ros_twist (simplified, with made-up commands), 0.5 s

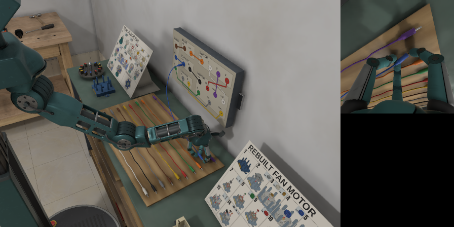R 631 -198 875, 4 -2 -100, -83 -55 -2, 25, tips 0 -11 153, 35 20 153, -9 5 153. Base. Camera 119 -835 1766, 38 67 -63, 88 -48 2

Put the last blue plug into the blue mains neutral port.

twist: {linear: {x: 0.001, y: 0.000, z: 0.004}, angular: {x: -0.27, y: -0.02, z: 0.00}}
gripper: {position: 0.024}
thumb: {thumb_x: 0.000, thumb_y: 0.000, thumb_z: 0.000}
index: {index_x: -0.001, index_y: 0.001, index_z: -0.002}
middle: {middle_x: 0.001, middle_y: -0.002, middle_z: 0.000}
cmd_vel: {linear: {x: 0.000, y: 0.000}, angular: {z: 0.000}}
